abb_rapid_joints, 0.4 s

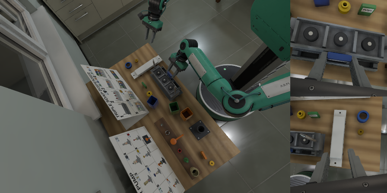R joints 36 62 -28 113 -114 79 13, 598 -370 226, 45 19 -87, 38 -92 -1, 35. L joints 72 -5 -97 86 -141 91 103, 562 -157 103, 54 7 -84, 15 -99 1, 43. Torso joints 691. Camera 760 226 958, 2 -35 -94, -90 41 -17
T_ROB_R: MoveAbsJ [35.8,61.6,-28.4,113.0,-113.9,79.1,12.7], vmax, fine, tool0;
T_ROB_R: g_MoveTo 35.1;
T_ROB_L: MoveAbsJ [71.6,-4.7,-96.7,86.3,-140.9,90.8,103.3], vmax, fine, tool0;
T_ROB_L: g_MoveTo 42.7;
Set_torso [691.0];

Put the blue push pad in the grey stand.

T_ROB_L: MoveAbsJ [70.5,-4.9,-98.2,85.4,-142.6,89.5,103.6], vmax, fine, tool0;
T_ROB_L: g_MoveTo 32.8;
